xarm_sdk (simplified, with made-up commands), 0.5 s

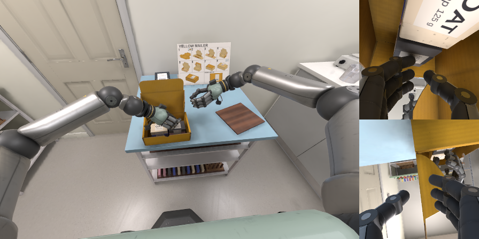R 636 -134 152, -5 91 -40, -100 -3 7, 32, tips 0 -24 144, 23 23 146, 0 25 146, -23 31 146. L 561 -26 83, 24 -68 -69, 94 33 0, 13, tips 0 16 145, 23 -15 146, 0 -14 147, -23 -15 147. Base. Head -6 47. Camera 132 -9 549, 68 -7 -73, -10 -99 0
right.set_servo_cartesian([635.5, -134.4, 151.7, 170.6, 65.9, -97.0])
right.set_gripper_position(213)
right.move_thumb(0.0, -23.8, 144.1)
right.move_index(23.0, 23.2, 146.5)
right.move_middle(0.0, 25.4, 146.3)
right.move_ring(-23.0, 31.2, 146.2)
left.set_servo_cartesian([561.5, -26.1, 83.3, 179.7, 46.5, 109.1])
left.set_gripper_position(86)
left.move_thumb(0.0, 16.0, 144.8)
left.move_index(23.0, -14.6, 146.3)
left.move_middle(0.0, -14.5, 146.7)
left.move_ring(-23.0, -14.6, 146.5)
base.move(0.0, 0.0, 0.0)
head.move(-5.8, 46.9)

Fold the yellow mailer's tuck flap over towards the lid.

right.set_servo_cartesian([632.9, -140.3, 234.9, 189.0, 47.4, -81.9])
right.set_gripper_position(297)
right.move_thumb(0.0, -30.9, 145.2)
right.move_index(23.0, 29.9, 146.9)
right.move_middle(0.0, 30.1, 146.4)
right.move_ring(-23.0, 32.2, 146.4)
left.set_servo_cartesian([558.2, -26.5, 65.5, 179.9, 46.0, 109.2])
left.set_gripper_position(87)
left.move_thumb(0.0, 15.8, 145.0)
left.move_index(23.0, -37.0, 152.4)
left.move_middle(0.0, -14.3, 146.8)
left.move_ring(-23.0, -14.9, 146.7)
base.move(0.1, 0.1, 0.0)
